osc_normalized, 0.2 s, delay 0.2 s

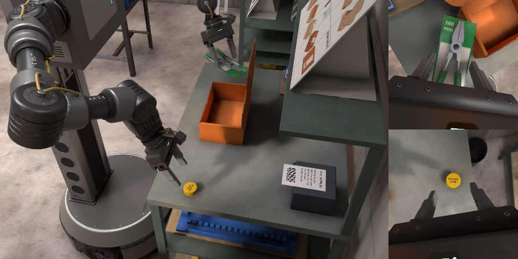R 476 -365 897, 42 2 -91, 4 -100 0, 68. L 505 166 940, 38 -31 -87, -63 -77 0, 71. Base. Camera 734 -1055 1725, -21 71 -67, 97 25 -4

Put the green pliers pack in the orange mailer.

[0.000, 0.000, 0.000, 0.000, 0.000, 0.000, -0.23, 0.042, -0.291, -0.001, -0.010, 0.009, -0.356, -0.10, 0.000, 0.000, 0.000]
